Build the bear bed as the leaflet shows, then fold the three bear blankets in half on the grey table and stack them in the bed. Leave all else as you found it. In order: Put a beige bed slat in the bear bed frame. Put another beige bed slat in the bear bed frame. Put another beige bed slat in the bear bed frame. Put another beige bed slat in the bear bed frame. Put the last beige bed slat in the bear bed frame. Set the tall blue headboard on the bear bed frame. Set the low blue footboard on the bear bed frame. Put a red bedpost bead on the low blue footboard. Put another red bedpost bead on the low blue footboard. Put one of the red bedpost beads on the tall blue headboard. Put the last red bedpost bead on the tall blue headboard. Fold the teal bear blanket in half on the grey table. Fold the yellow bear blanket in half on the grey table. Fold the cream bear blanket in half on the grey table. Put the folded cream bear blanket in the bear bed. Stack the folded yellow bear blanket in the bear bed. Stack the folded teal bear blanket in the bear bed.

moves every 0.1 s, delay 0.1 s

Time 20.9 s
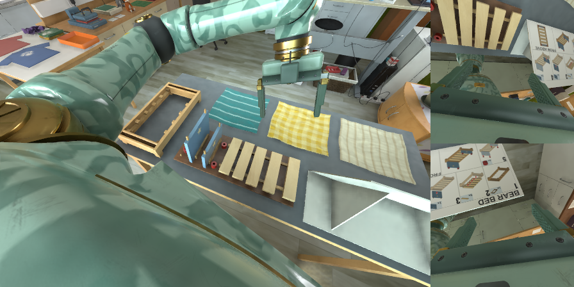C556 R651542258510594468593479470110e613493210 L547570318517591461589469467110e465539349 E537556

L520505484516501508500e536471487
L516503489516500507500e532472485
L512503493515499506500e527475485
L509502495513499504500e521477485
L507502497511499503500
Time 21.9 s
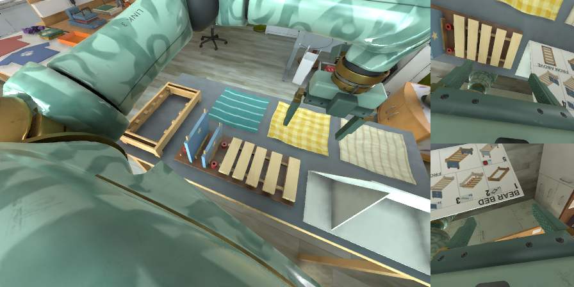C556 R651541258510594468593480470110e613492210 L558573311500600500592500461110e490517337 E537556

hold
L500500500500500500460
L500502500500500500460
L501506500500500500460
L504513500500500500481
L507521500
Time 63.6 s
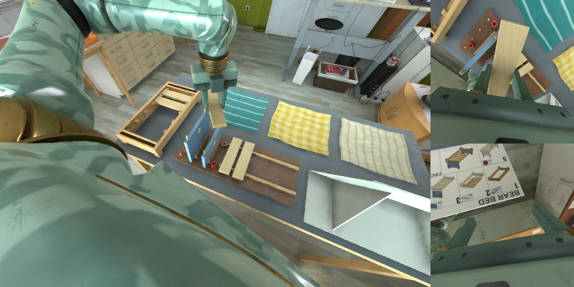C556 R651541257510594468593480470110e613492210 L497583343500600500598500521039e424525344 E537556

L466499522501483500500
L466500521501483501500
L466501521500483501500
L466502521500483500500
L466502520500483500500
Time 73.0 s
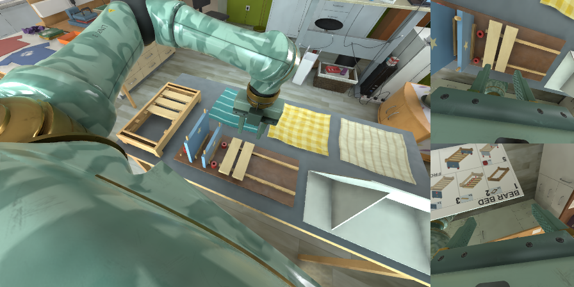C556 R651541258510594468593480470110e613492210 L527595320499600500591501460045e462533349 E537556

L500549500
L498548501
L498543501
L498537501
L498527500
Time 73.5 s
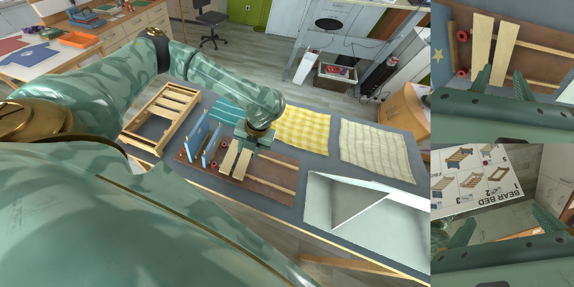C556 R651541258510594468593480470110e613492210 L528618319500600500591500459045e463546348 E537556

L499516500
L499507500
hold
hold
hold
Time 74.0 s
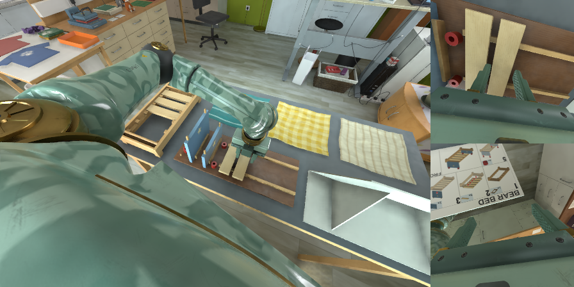C556 R651541258510594468593480470110e613492210 L528626319500600500591500459045e463551347 E537556

L500500500
L500501500
L500503500
L501504500
L501505500
L500505500500500499500
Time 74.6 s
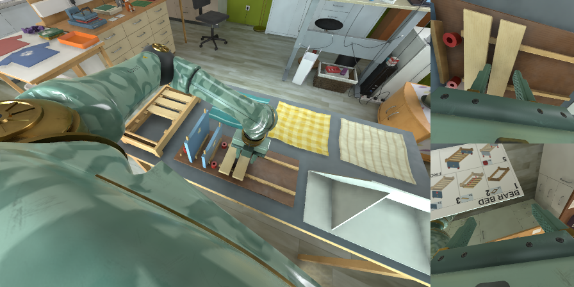C556 R651541258510594468593480470110e613492210 L528628319500600500591500459045e463552347 E537556

L499505500
L499505500
L500504500
L500503499
hold
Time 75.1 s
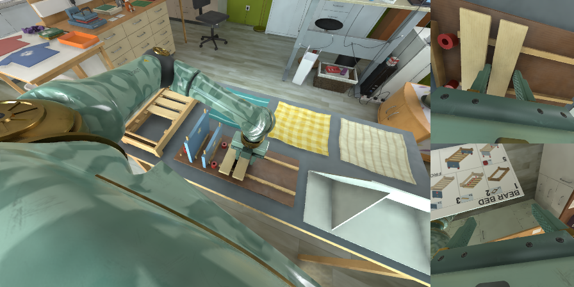C556 R651541258510594468593480470110e613492210 L528630320501600500591499459045e463554347 E537556

hold
L500500500
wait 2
L500499500500500500460
L499499500500500500460
L499500500500500500490
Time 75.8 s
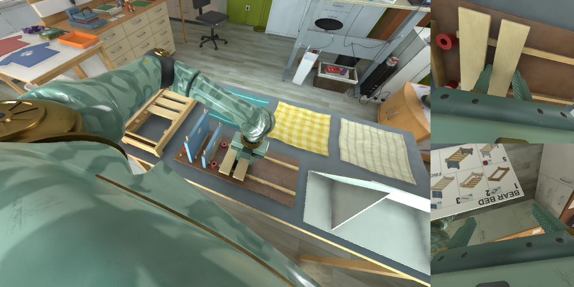C556 R651541258510594468593480470110e613492210 L528631319501600500591499459039e463555347 E537556

L500500500500500500490
L500499500500500500490
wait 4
L500500499
hold
hold
hold
L500494500
L500487500
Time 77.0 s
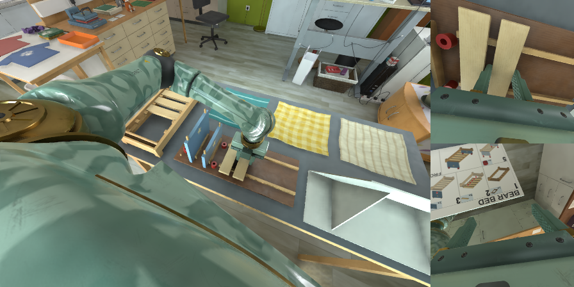C556 R651541258510594468593480470110e613492210 L528631319501600499591499459039e463555347 E537556

L500476500
L500466499
L500458500500499500500
L501453502500498501500
L501450503500497501500
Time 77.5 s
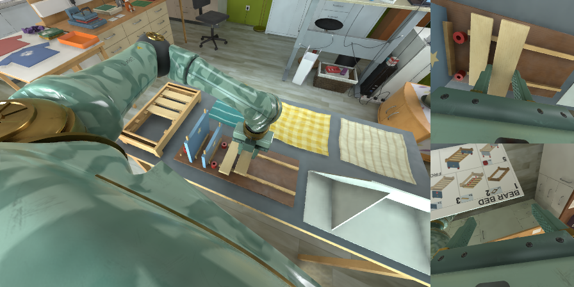C556 R651541258510594468593480470110e613492210 L528616320501600500591499460039e462545348 E537556

L499450504500496501500e495469502
L491453506500492500500
L483458510500488500500
L474469513500485501500
L467480515500484501500
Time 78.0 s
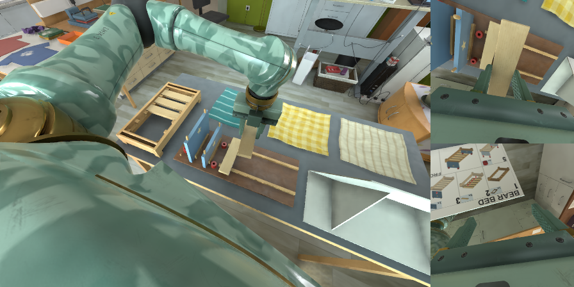C556 R651541258510594468593480470110e613492210 L523590324501600501597499474039e453526349 E537556

L463489516500483500500
L462493517500482500500
L461495517500482501500
L461497516500482501500
L462497516500482500500
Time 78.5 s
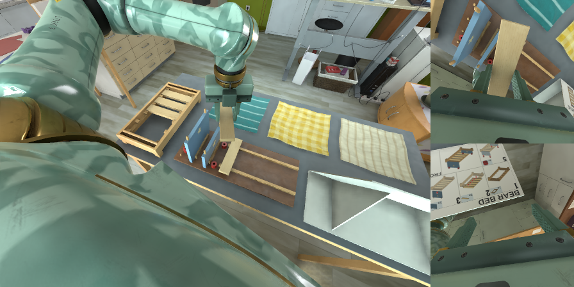C556 R651541258510594468593480470110e613492210 L506585332500600501600500503039e434524347 E537556

L462498517500482500500
L462499517500482501500
L462499516500483501500
L462500516500483501500
L463501517500482500500
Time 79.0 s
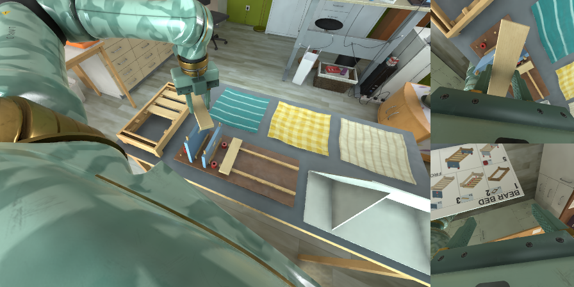C556 R651541258510594468593480470110e613492210 L485583341500600501594499535039e412527338 E537556

L462502518500482500500
L462502517500482501500
L463502517500483501500
L463503517500483501500
L463503517500482500500
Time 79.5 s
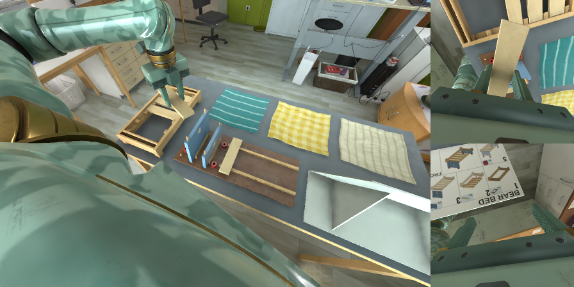C556 R651541258510594468593480470110e613492210 L465584350500600500577500564039e396534326 E537556

L462504517500482500500
L462507517500483501500
L463513516500483501500
L468524515501485500500
L473534512501488500500
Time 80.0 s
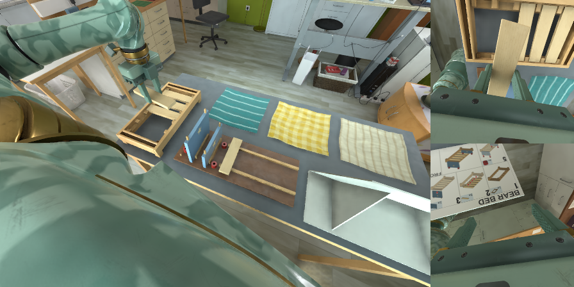C556 R651541258510594468593480470110e613492210 L445588360500600500552500585039e387538315 E537556

L482542508501493501500e497507493
L490545505e500506499
L496542503501500500500
L498537501
L498526500
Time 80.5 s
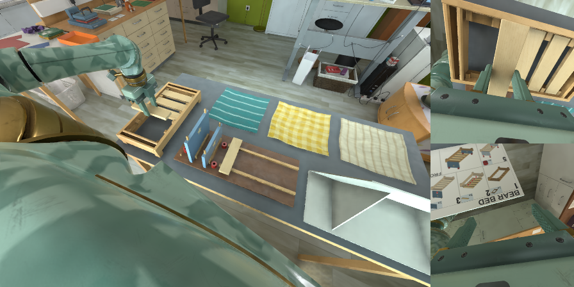C556 R651541258510594468593480470110e613492210 L436612364500600500541500591039e386541314 E537556

L499516500
L500507500500500500500
hold
hold
hold
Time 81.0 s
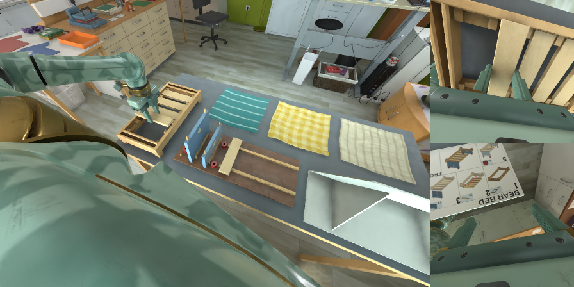C556 R651541258510594468593480470110e613492210 L436618364500600500542500591039e387540315 E537556

L500500499
L500501498501499500500
L500503498
L500505498
L500505499
L500505500
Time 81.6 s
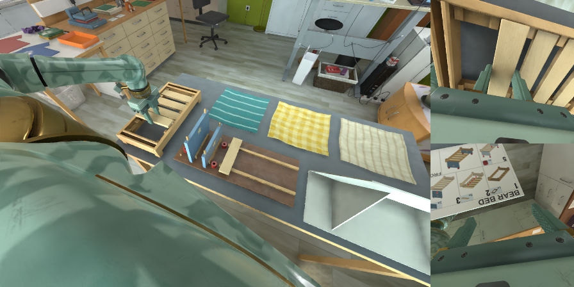C556 R651541258510594468593480470110e613492210 L436620364500600501541499591039e387541315 E537556

L499506500
L499507500
L499507500
L499507500
L499507500
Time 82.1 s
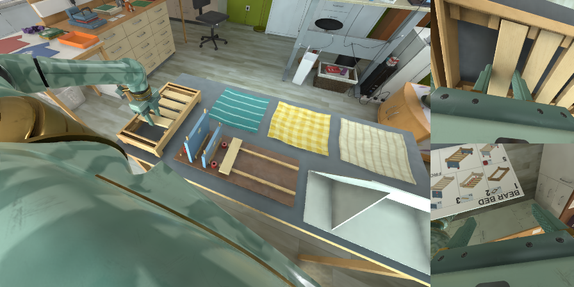C556 R651541258510594468593480470110e613492210 L436622364501600501541499591039e387540315 E537556

L500500500500500500500
L499499500500500500500
hold
hold
hold
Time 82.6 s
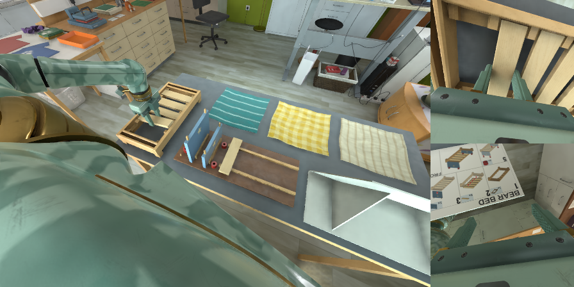C556 R651541258510594468593480470110e613492210 L436623363501600501541499591039e387540315 E537556

hold
L500500500
hold
L499500500501500501500
hold
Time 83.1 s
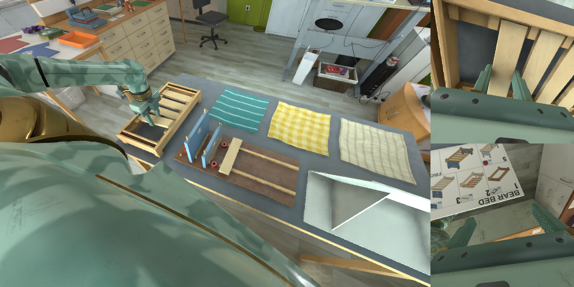C556 R651541258510594468593480470110e613492210 L436623364501600501541499591039e387540315 E537556

L499499500500500500500
L499500500
L499502500
L500503500
L500504500
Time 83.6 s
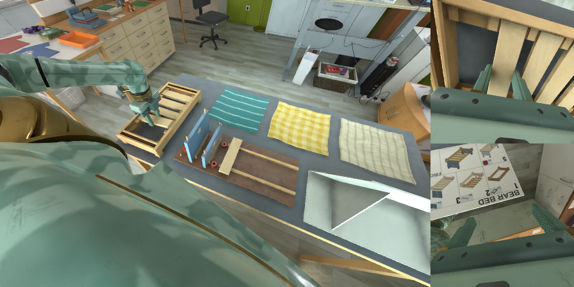C556 R651541258510594468593480470110e613492211 L435623364499600502541499591039e388540316 E537556

L499505500
L499505499
L499505499
L500505500
L499505500
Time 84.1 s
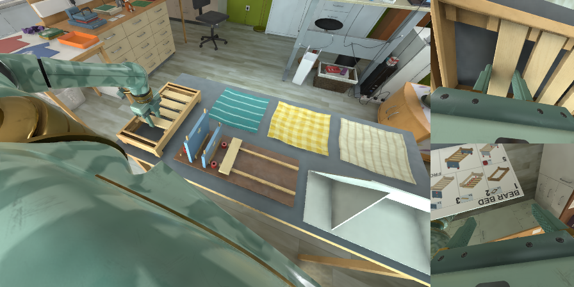C556 R651541258510594468593480470110e613492211 L435625364499600502541499591039e388540317 E537556

L499505500
hold
hold
L499500500500500500500
hold
hold
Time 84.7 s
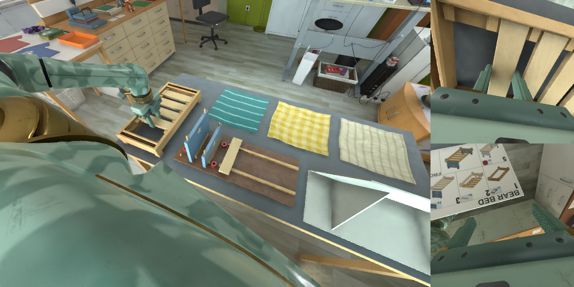C556 R651541258510594468593480470110e613492210 L435625364499600501541499591039e388540317 E537556

hold
L500500500
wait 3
L500500500500500500510
L500500500500500500506
hold
hold
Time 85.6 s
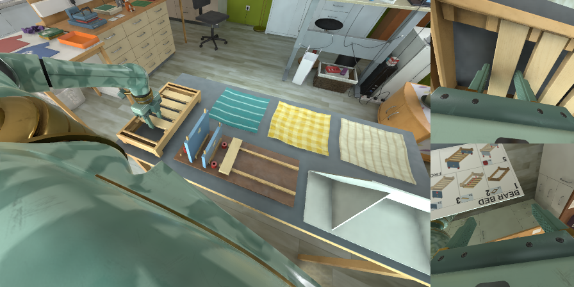C556 R651541258510594468593480470110e613492210 L436626364499600501541499591049e388540317 E537556

L500499499
hold
L499498499500500499500
L499493500
L500487500
L500480499
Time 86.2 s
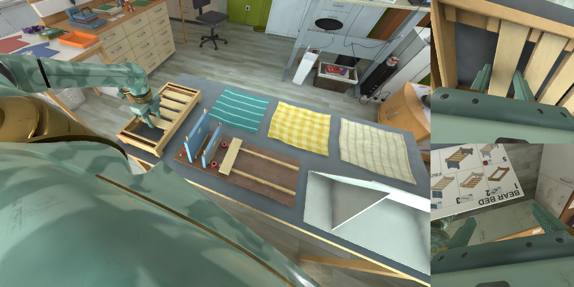C556 R651541258510594468593480470110e613492210 L435624364500600501541499591045e388540316 E537556

L500477499
L500485500
L500495500
hold
hold
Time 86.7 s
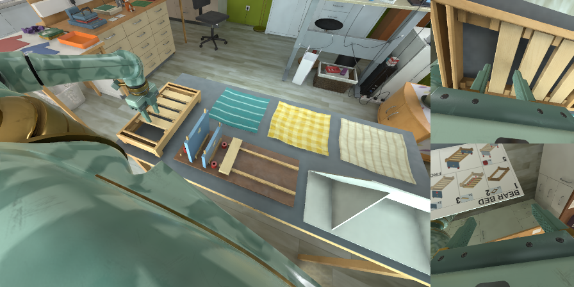C556 R651541258510594468593480470110e613492210 L435616364500600502541498591045e386540313 E537556

hold
hold
L501494499
L502488499
L505478498499501500500
L508469496499503500500
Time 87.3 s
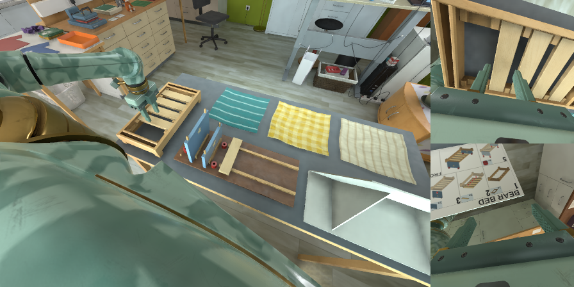C556 R651541258510594468593480470110e613492210 L436614364500600502541499591045e386540313 E537556

L511462495499504500500
L513458494499505500500
L519459491499508500500
L526464488499512500500
L531474487499515500500
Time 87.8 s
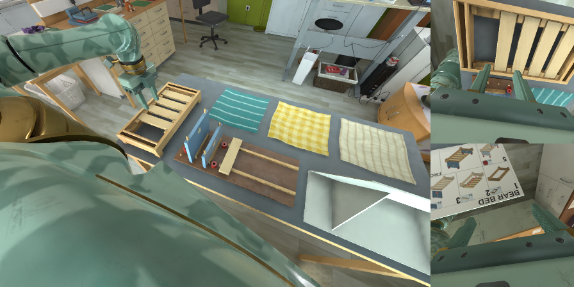C556 R651541258510594468593480470110e613492210 L442594361500600500549500587045e386538314 E537556

L533483486500517500500
L533490485500517499500
L532493485499517499500
L531496485499517500500
L531497485500517500500
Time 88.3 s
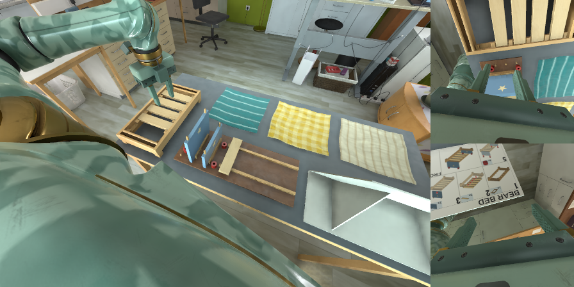C556 R651541258510594468593480470110e613492210 L459585353500600500573500569045e393535323 E537556

L532497485500517500500
L532497486500517499500
L531497486500516499500e522492519
L530498485500516499500e524491519
L529498486500517500500
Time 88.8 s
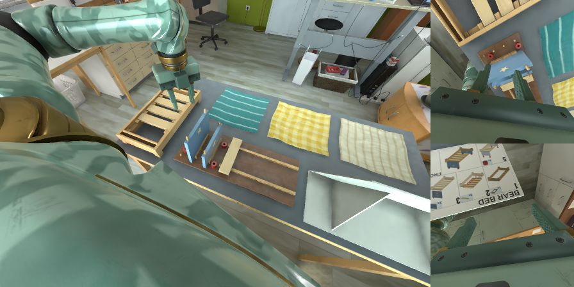C556 R651541258510594468593480470110e613492210 L477584345500600500591500542045e404532334 E537556

L529499486500517500500
L529499486500517499500
L528500486500517499500
L527500486500516500500
L527501486500516500500
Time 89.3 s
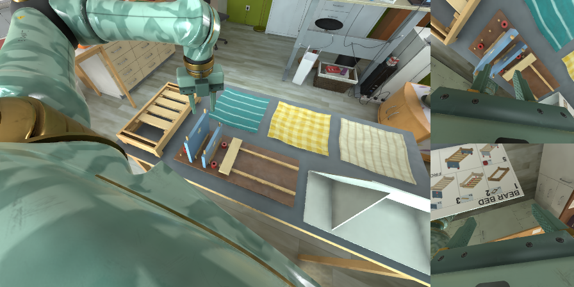C556 R651541258510594468593480470110e613492210 L492584338500600500599500511045e419529342 E537556

L526502486500517499500
L525503486500517499500
L525505486500517500500
L524509487500517500500
L523518487500516499500
